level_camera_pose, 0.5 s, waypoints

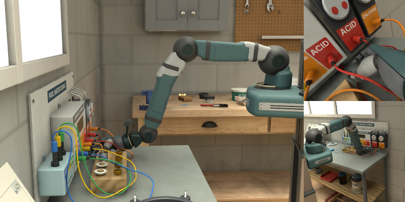R -236 437 1343, -69 35 -63, -64 10 76, 15, tips 16 29 123, 16 74 125, 6 44 73. Base. Camera 463, 0 17 99, 100 0 0
R441609586431535437436510576015t500500500i500500500m500500500 B500500500

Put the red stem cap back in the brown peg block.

R435611584429529436435507576023t500492501i499499501m500500502
